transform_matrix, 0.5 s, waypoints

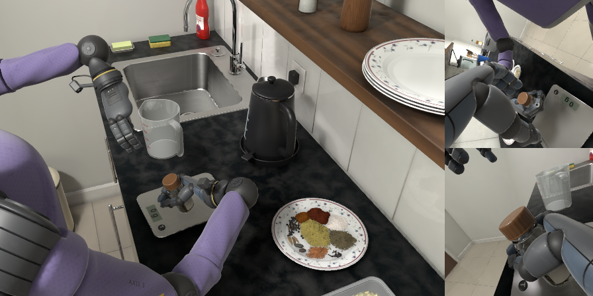R 454 -192 94, -56 67 -48, 77 64 -1, 0, tips 18 29 103, 26 38 103, 7 38 103. L 486 -98 238, 24 -29 -93, 77 64 0, 70, tips 17 2 106, 26 -83 107, 7 -83 107. Camera -152 -634 810, 72 34 -61, 42 -91 -1
right matrix: -0.297 0.771 -0.564 0.454 0.374 0.637 0.674 -0.192 0.879 -0.010 -0.477 0.094; gripper: 0.000; thumb: 0.018 0.029 0.103; index: 0.026 0.038 0.103; middle: 0.007 0.038 0.103
left matrix: -0.595 0.768 0.237 0.486 0.712 0.641 -0.286 -0.098 -0.372 -0.001 -0.928 0.238; gripper: 0.070; thumb: 0.017 0.002 0.106; index: 0.026 -0.083 0.107; middle: 0.007 -0.083 0.107

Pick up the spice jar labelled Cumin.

right matrix: -0.418 0.666 -0.617 0.496 0.434 0.743 0.509 -0.129 0.798 -0.055 -0.600 0.098; thumb: 0.019 0.046 0.097; index: 0.026 0.028 0.097; middle: 0.007 0.033 0.100
left matrix: -0.607 0.759 0.236 0.485 0.705 0.652 -0.280 -0.099 -0.366 -0.004 -0.931 0.238; thumb: 0.017 0.003 0.106
